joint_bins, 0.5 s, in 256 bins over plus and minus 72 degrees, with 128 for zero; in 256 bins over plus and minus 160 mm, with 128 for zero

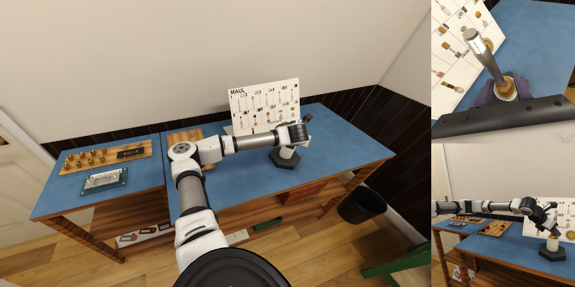R joints -37 79 87 107 138 68 -59, 860 -190 131, 70 -22 -68, -29 -96 0, 43. Torso joints 686. Base. Head 13 44. Camera 250 19 632, 70 16 -69, 23 -97 0

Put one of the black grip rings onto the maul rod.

112 125 130 148 132 136 121 106 128 128 128 128 128 128
